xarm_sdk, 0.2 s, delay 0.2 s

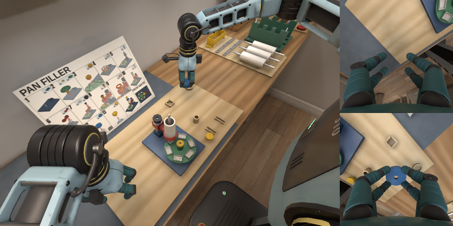R 521 -165 133, 1 0 -100, 69 -72 0, 20, tips 19 -19 130, 19 17 130, -19 18 130, -19 -20 130. L 380 285 180, 0 1 -100, -64 -77 -1, 40, tips 19 28 131, 19 -28 131, -19 -28 131, -19 28 131. Base. Camera 204 261 608, 43 -43 -79, -74 -67 -3
right.set_servo_cartesian([520.9, -164.6, 133.4, 179.8, -0.6, 43.8])
right.set_gripper_position(155)
right.move_thumb(18.6, -19.1, 129.9)
right.move_index(18.6, 17.5, 130.0)
right.move_middle(-18.6, 18.1, 130.1)
right.move_ring(-18.6, -19.6, 130.4)
left.set_servo_cartesian([380.0, 285.4, 180.2, -179.7, 0.3, -39.7])
left.set_gripper_position(304)
left.move_thumb(18.6, 28.1, 130.8)
left.move_index(18.6, -28.0, 131.4)
left.move_middle(-18.6, -27.6, 131.3)
left.move_ring(-18.6, 27.6, 131.2)
base.move(0.0, 0.0, 0.0)

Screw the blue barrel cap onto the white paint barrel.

right.set_servo_cartesian([491.6, -104.5, 210.1, 180.0, -0.3, 79.1])
right.set_gripper_position(43)
right.move_thumb(18.1, -10.0, 126.9)
right.move_index(18.6, 2.0, 123.5)
right.move_middle(-18.6, 2.1, 124.1)
right.move_ring(-18.6, -1.8, 123.5)
left.set_servo_cartesian([380.0, 285.6, 180.1, -179.7, 0.2, -39.7])
left.set_gripper_position(302)
left.move_thumb(18.6, 28.2, 130.8)
left.move_index(18.6, -28.1, 131.3)
left.move_middle(-18.6, -27.1, 131.2)
left.move_ring(-18.6, 28.0, 131.3)
base.move(0.0, -0.1, 0.0)
